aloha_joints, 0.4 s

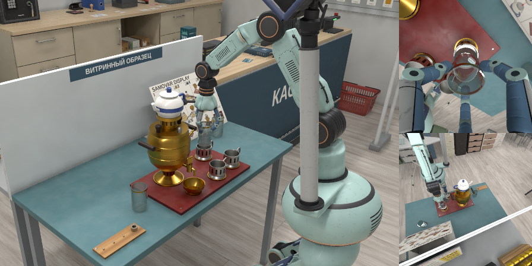R joints -2 21 104 -1 46 80, 462 13 148, 0 0 -100, 20 -98 0, 52, tips 0 -34 146, 30 17 146, -29 16 146. Torso joints 239. Base. Camera -483 1225 879, 56 -70 -44, -77 -64 3
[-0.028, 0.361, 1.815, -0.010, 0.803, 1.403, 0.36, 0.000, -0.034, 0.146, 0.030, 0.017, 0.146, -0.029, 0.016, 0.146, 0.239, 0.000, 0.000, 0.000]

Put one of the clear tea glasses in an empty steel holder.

[-0.021, 0.373, 1.826, 0.006, 0.770, 1.385, 0.26, 0.000, -0.020, 0.143, 0.014, 0.006, 0.140, -0.013, 0.006, 0.140, 0.239, 0.000, 0.000, 0.000]
